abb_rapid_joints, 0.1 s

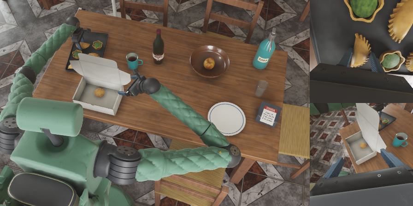R joints 45 55 -51 136 -106 54 -3, 584 -76 307, 25 75 -61, 95 -31 0, 110. L joints 57 31 -52 50 -119 85 -76, 988 407 20, 0 -9 -100, -100 -5 1, 50. Torso joints 742. Base. Camera -309 -484 1809, 48 13 -87, 27 -96 0
T_ROB_R: MoveAbsJ [44.8,55.4,-51.5,135.9,-105.9,53.7,-3.0], vmax, fine, tool0;
T_ROB_R: g_MoveTo 110.0;
T_ROB_L: MoveAbsJ [57.1,30.6,-51.8,50.3,-118.8,84.8,-76.3], vmax, fine, tool0;
T_ROB_L: g_MoveTo 50.4;
Set_torso [741.6];
Set_base [0.0,0.0,0.0];

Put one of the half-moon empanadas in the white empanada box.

T_ROB_L: MoveAbsJ [57.5,31.2,-51.8,51.8,-118.5,86.0,-75.6], vmax, fine, tool0;
T_ROB_L: g_MoveTo 48.5;
